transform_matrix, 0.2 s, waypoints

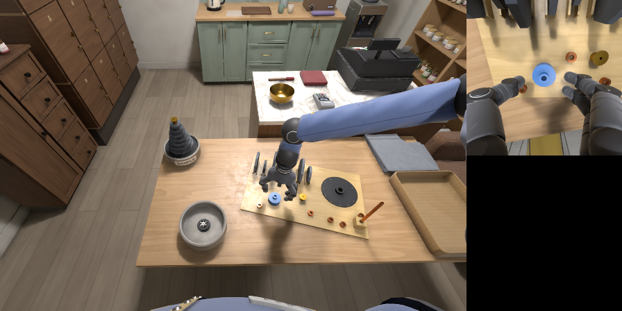R 622 -197 886, 0 0 -100, -31 -95 0, 73, tips 0 -49 176, 15 47 178, -15 47 178. Base. Head 0 50. Camera 135 -7 1728, 64 0 -77, 0 -100 0
matrix: 0.950 -0.313 0.005 0.622 -0.313 -0.950 0.000 -0.197 0.004 -0.002 -1.000 0.886; gripper: 0.073; thumb: 0.000 -0.049 0.176; index: 0.015 0.047 0.178; middle: -0.015 0.047 0.178
base: 0.000 0.000 0.000
head: 0.001 0.871

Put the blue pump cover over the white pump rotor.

matrix: 0.950 -0.313 0.005 0.622 -0.313 -0.950 0.000 -0.196 0.004 -0.002 -1.000 0.870; gripper: 0.074
